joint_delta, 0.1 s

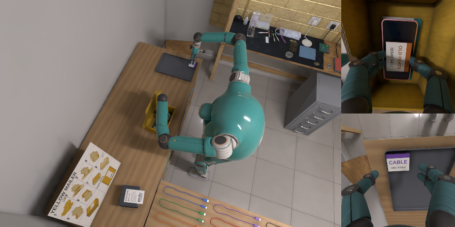R joints 32 96 -40 87 98 -72 -88, 377 -577 85, 2 0 -100, 0 100 0, 86, tips 0 -52 145, 12 50 147, -12 51 147. L joints 75 24 -66 84 68 -96 -112, 447 18 37, -1 10 -100, 100 -7 -2, 44, tips 0 31 145, 12 -31 147, -12 -31 146. Torso joints 481. Base. Camera 199 719 1510, 12 -46 -88, -95 -32 4

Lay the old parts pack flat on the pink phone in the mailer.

R500500500500500500500501t500500500i500500500m500500500 L499500500500499501500485t500497500i500503500m500503500 B500500500
